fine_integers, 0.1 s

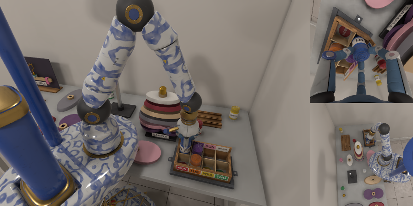R 320 -228 128, 18 9 -98, 87 44 21, 40, tips 0 -28 147, 24 14 146, -24 13 146. Base. Camera -186 -475 740, 62 51 -60, 63 -78 -2
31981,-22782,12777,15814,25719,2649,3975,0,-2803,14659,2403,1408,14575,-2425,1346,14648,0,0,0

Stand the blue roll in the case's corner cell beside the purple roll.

32002,-22773,9684,15828,25749,2646,2489,0,-1212,14071,659,293,13739,-529,176,13749,-9,-9,0
